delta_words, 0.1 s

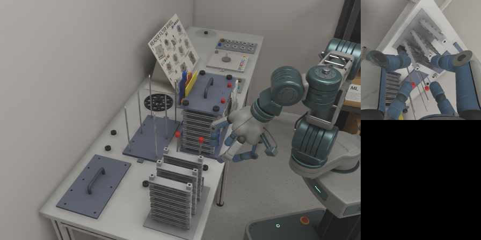R 131 636 682, -43 89 14, -82 -45 34, 54, tips 0 -37 158, 36 0 158, 0 36 158, -37 0 158. Base. Camera 951, 0 62 79, 100 -1 0

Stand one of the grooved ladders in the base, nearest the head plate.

R left 16 down 6 near 5 tipnear 1 cw 2 tipleft 1 open 1t500500500i500500500m500500500r500500500 B500500500
